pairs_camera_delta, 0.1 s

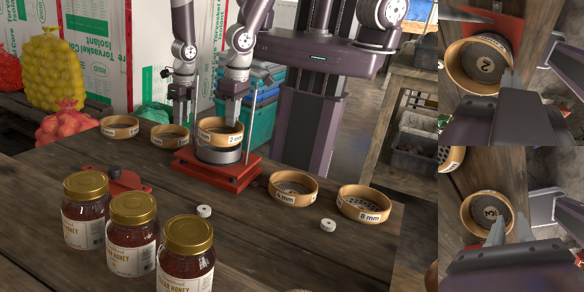R -123 -86 1142, -9 90 42, 52 -32 79, 28. L 35 -69 973, -8 90 43, 51 -34 79, 4. Base. Camera 1241, 9 -90 -42

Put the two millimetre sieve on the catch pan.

R: rotation rx=+0.0 ry=+0.0 rz=+0.0 | L: position x=+0 y=+3 z=+3 rotation rx=+0.0 ry=-0.1 rz=+0.1 grip=-4 | base forward=+0 left=+0 turn_left=+0.0
